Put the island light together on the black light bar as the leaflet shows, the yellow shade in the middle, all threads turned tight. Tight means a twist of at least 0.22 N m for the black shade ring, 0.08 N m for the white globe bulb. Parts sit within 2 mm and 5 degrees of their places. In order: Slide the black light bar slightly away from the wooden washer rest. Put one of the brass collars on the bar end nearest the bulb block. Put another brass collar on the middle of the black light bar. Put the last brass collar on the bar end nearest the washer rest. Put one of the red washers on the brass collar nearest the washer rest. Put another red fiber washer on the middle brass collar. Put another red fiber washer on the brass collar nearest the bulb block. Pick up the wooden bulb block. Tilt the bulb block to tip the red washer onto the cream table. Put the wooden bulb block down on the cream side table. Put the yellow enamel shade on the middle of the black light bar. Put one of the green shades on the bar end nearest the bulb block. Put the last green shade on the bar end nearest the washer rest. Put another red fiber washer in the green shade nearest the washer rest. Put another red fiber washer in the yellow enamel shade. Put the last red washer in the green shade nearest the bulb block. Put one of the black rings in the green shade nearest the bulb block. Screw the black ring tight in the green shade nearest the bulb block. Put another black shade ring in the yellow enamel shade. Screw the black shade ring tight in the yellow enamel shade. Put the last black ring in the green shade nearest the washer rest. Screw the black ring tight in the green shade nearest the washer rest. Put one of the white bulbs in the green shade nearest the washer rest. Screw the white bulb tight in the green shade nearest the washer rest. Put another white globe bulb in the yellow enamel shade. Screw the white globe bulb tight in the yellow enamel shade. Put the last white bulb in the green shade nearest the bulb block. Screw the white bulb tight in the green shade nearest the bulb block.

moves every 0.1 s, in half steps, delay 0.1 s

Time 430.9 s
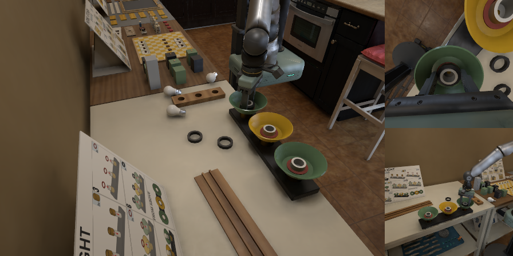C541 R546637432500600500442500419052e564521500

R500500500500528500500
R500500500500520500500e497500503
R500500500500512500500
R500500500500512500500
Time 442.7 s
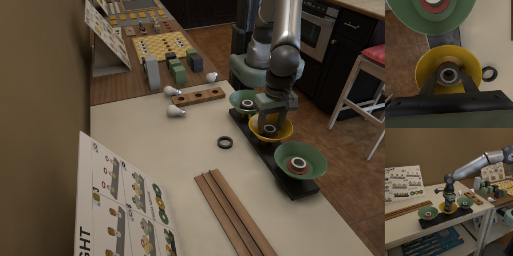C541 R557635396500600499400500492052e576536475

Re491502499
hold
hold
R500500500
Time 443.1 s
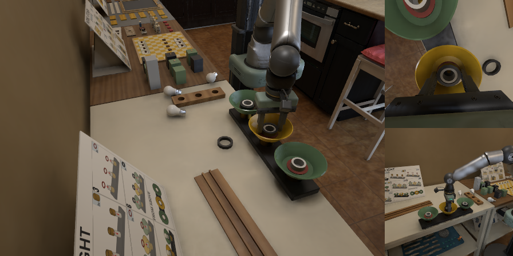C541 R557635396500600499400500496052e575536475

hold
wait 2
R500500500500500500510
R500500500500500500507
hold
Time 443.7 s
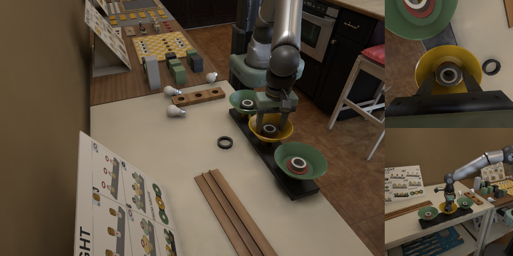C541 R557635396500600499400500496059e575536475

hold
R500500500500496500500
R500502500500460500500
R500502500500414500500
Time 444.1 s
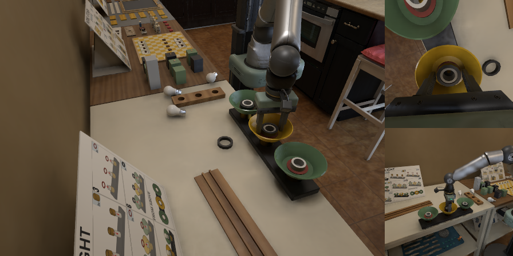C541 R557636396500600499401500483059e574536476

R498502499500392500500
R498500499500388500500
R500500500500388500500e466502504
R500500500500388500500
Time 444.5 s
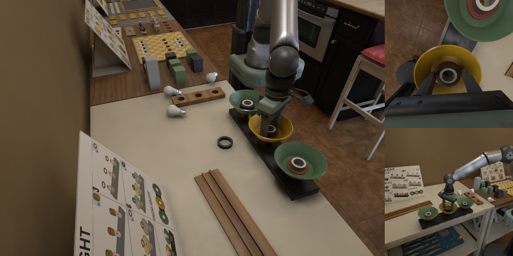C541 R557636396500600500448500415059e567536476

R500500500500388500500
R502500499502388499500
R500500500502388499500e465508502
R500502500500388500500
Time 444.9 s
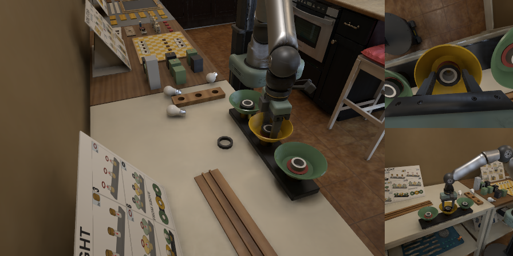C541 R557636396500600501532501405059e560537477

R500500500500388500500
R502500499500388500500
R500500500499388498500e464510505
R501500502500388500500
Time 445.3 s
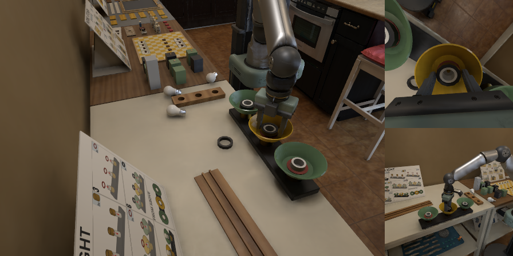C541 R557636396500600500593500464059e553539478

R500500500500388500500
R502500499500388500500
R498502501500388500500e463516503
R501502502500388500500
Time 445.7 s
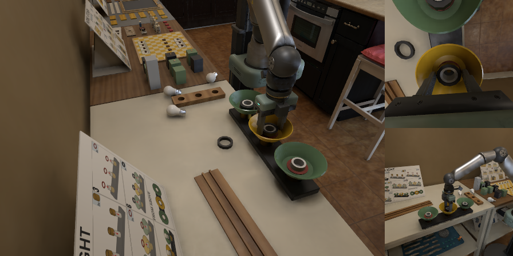C541 R557636396500600500588500548059e546542479

R500500500500388500500
R500500500500388500500
R500500500500388500500e463522503
R500500500500388500500
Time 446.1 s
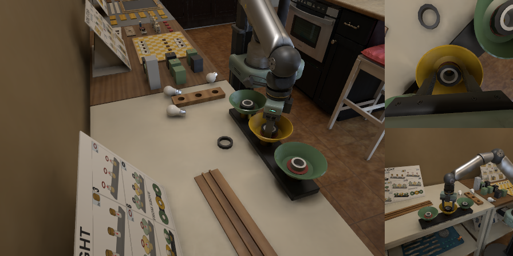C541 R557636396500600500519500598059e539546479

R500500500500388500500
R500500500500392500500
R500502500500428500500
R500500500500472500500
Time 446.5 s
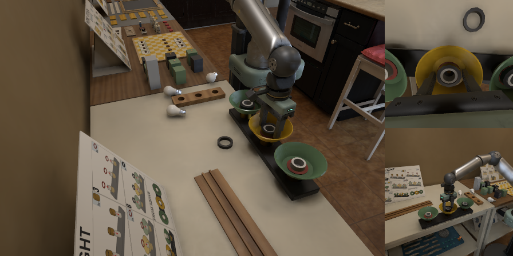C541 R557636396500600500448500586059e533550479

hold
hold
R500500500500502500489
hold
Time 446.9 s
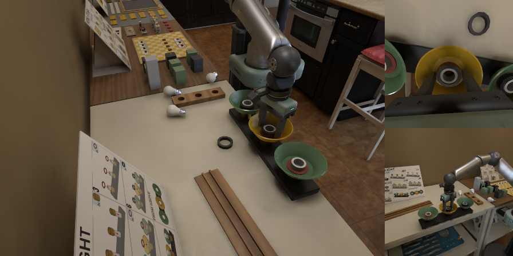C541 R557636396500600500446500584052e533550479

R500500500500500500493
hold
R500500500500504500500
R500500500500540500500e504496501
R500500500500584500500
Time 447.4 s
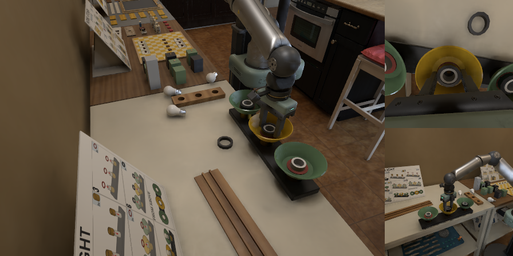C541 R557636396500600500451500587052e534549479

R502500499500606500500
R502500499500612500500
R502500499500614500500e531480499
R502502499500612500500
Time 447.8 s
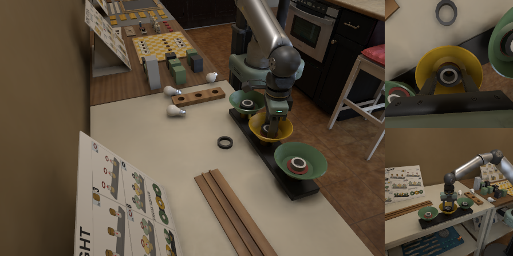C541 R557636396500600500530500595052e541544479

R501502498500612500500
R501502498500612500500
R501502498500612500500e529488498
R501502498500614500500
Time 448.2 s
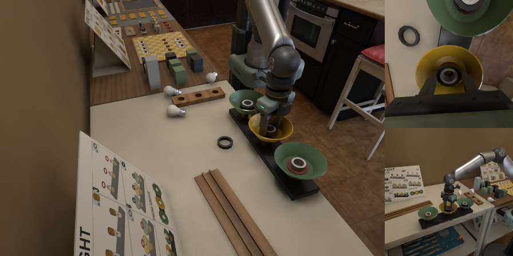C541 R557636397500600501592500538052e548541479

R499502498500612500500
R499502496500612500500
R499502496500612500500e528492496
R499502496500612500500
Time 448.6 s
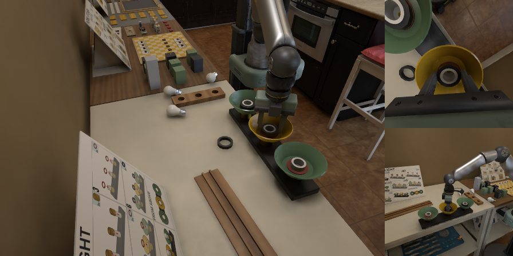C541 R557636397500600500589500454052e555538478

R499502496500612500500
R497502497500612500500
R498502499500614500500e526496496
R498502499500614500500
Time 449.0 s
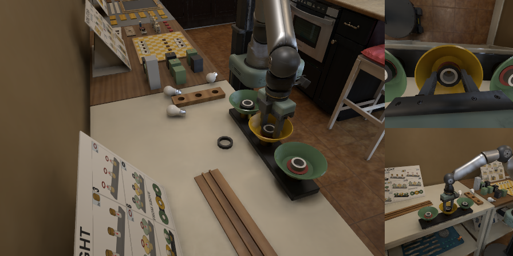C541 R557636396501600500522500402052e562537477

R498502499500612500500
R498502499500612500500
R498502499500612500500
R498502501500612500500e524500495
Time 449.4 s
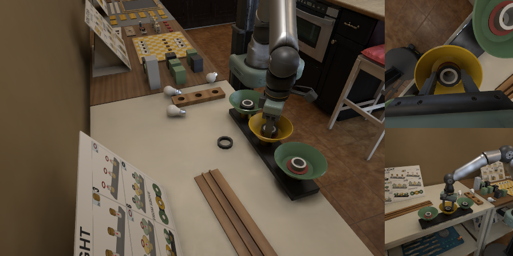C541 R557636396501600500439500421052e570536476

R498502501500612500500
R498502501502610499500
R498500501502574499500
R498500501500528500500
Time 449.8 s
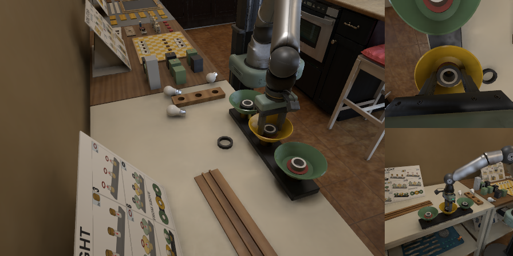C541 R557636396500600499400500491052e575536475

hold
hold
R498500501500500500510
R498500501500500500508
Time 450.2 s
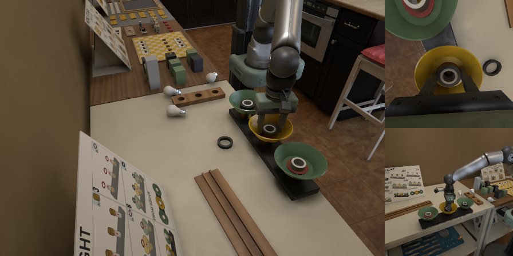C541 R557636396500600499400500497052e575536475

hold
hold
R502500499500480500500
R500500500500436500500
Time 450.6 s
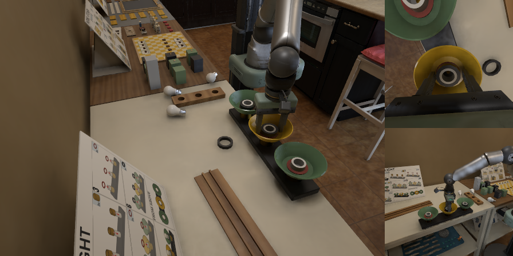C541 R557636396500600499400500495060e575536475

R500500500500402500500
R500500500500390500500e464500505
R500500500500388500500
R498500501500388500500
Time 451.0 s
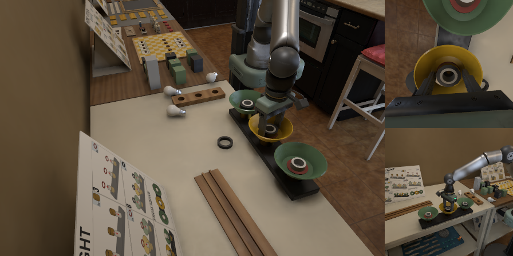C541 R557636396500600500430500429060e568536476

R502500499500386500500
R500500500502388499500
R500502500502388499500e463508503
R500502500500388500500
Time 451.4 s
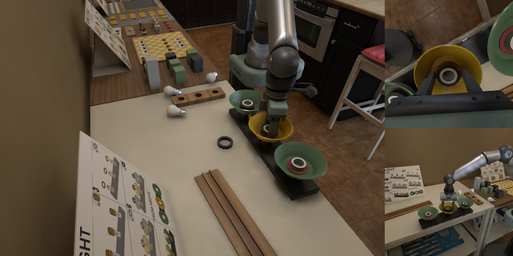C541 R557636396500600500510500400060e561537477

R500500500500388500500
R502500499500388500500
R500500500499388498500
R500500500500386500500e463512503
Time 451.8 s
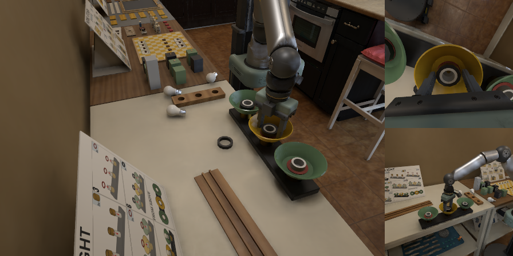C541 R557636396500600500583500443060e555539478

R500500500500388500500
R500500500500390500500
R501500502500388500500
R501502502500388500500e465516502
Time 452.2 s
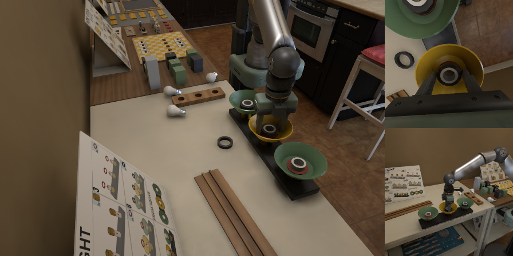C541 R557636396500600500596500527060e547541479

R500500500500388500500
R500500500500388500500
R500500500500388500500
R500502500500388500500e463524501
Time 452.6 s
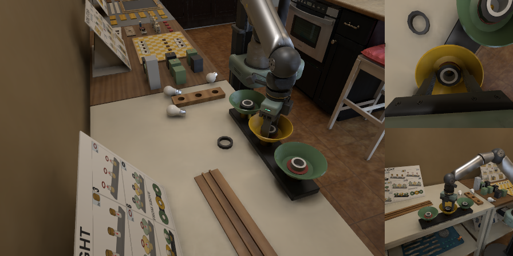C541 R557636396500600500541500591060e540545479

R500500500500388500500
R498500501500388500500
R500500500500406500500
R500500500500450500500
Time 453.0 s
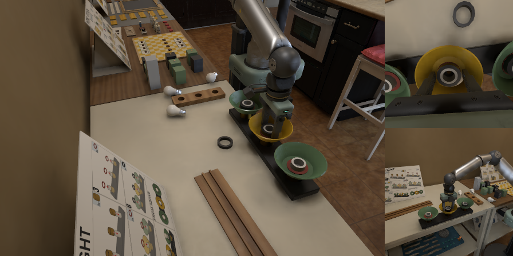C541 R557636396500600500458500591060e533550479

hold
hold
R500500500500500500488
hold
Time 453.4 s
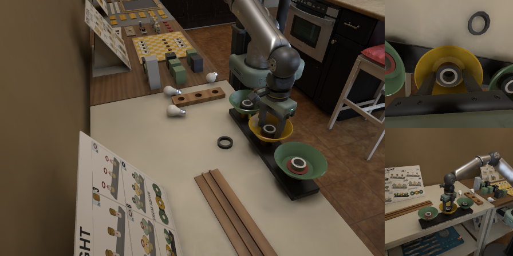C541 R557636396500600500447500585060e533550479

hold
hold
R500500500500504500500
R500500500500540500493e506494500
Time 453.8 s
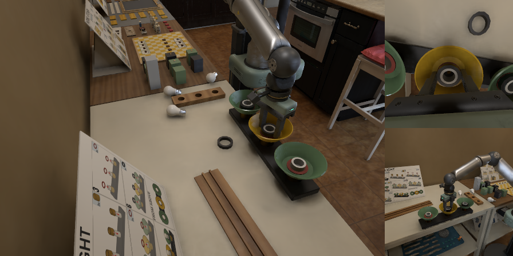C541 R557636396500600500447500585052e533550479

R500502500500586500504
R500502500500608500500
R502502499500612500500
R502502499500612500500e529482498
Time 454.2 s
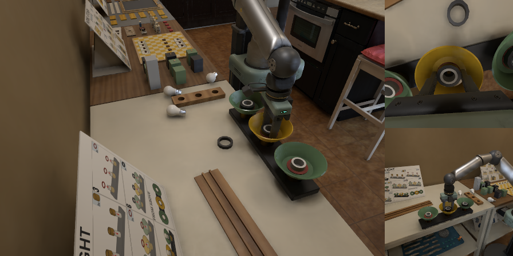C541 R557636396500600500509500600052e539546479

R502502499500612500500
R501502498500612500500
R501502498500612500500
R501502498500612500500e530488497
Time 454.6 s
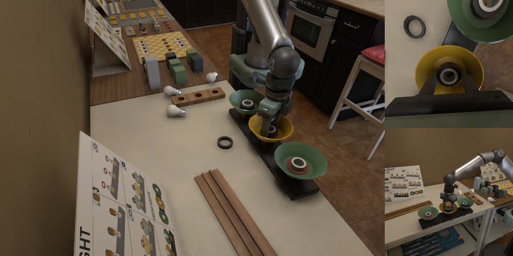C541 R557636397500600501582500557052e546542478

R499502498500612500500
R499502498500612500500
R499502498500612500500
R499502498500612500500e528492496
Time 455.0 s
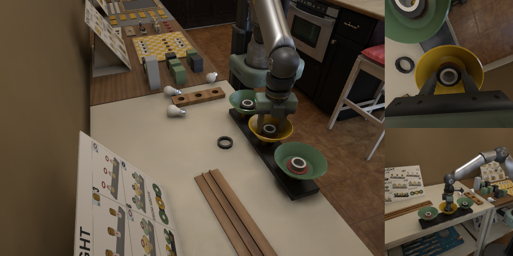C541 R557636397500600500597500474052e554539478

R499502498500612500500
R499502498500612500500
R499502498502612499500
R498502499502612499500e525496494
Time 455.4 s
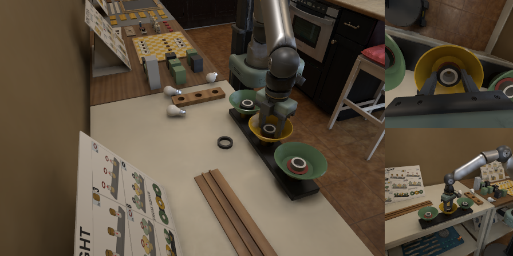C541 R557636396501600500542500409052e561537477

R498502499500612500500
R498502499500612500500
R498502499500612500500
R498502499502614499500e526500496
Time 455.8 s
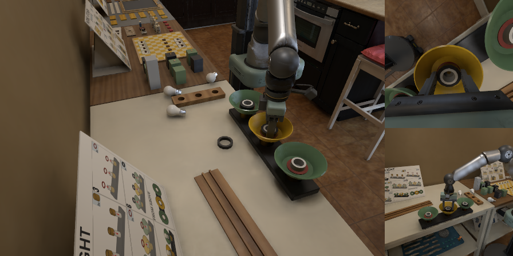C541 R557637396501600500458500409052e568536476

R498502501502614499500
R498502501502612499500
R498502501502608499500
R498502501502572499500
